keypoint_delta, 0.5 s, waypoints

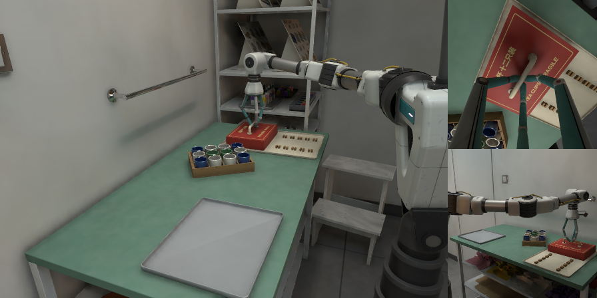R 131 464 1475, 0 100 0, 92 0 -39, 11, tips 0 -13 199, 9 7 199, -8 7 199. Base. Camera 548, -1 37 93, 100 3 0

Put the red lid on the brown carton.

R501499501488500504511500495t500525490i472482485m526483486
